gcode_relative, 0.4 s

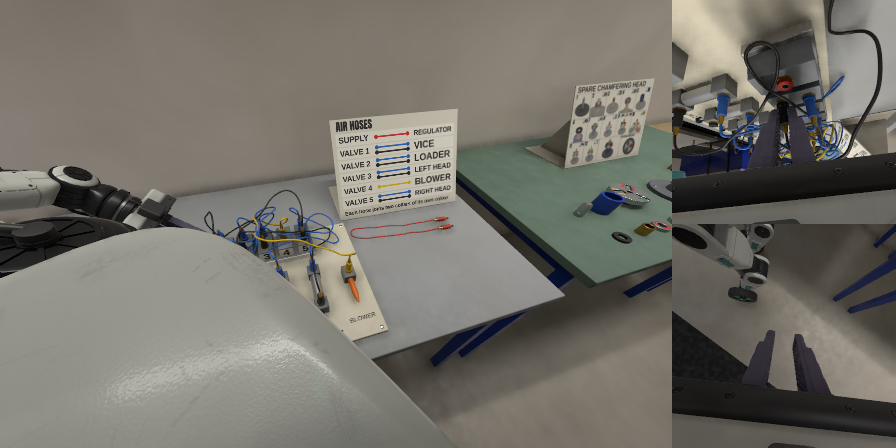R 270 -462 195, 0 34 -94, 100 0 0, 27. L 162 501 93, 53 -48 -70, 67 74 0, 13. Base. Head 45 45. Camera 127 56 511, 50 50 -71, 71 -71 0

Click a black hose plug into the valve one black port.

T2 G91 G1 X0.2 Y-0.3 Z3.2 A-0.1 B-0.4 C0.0 S0.5
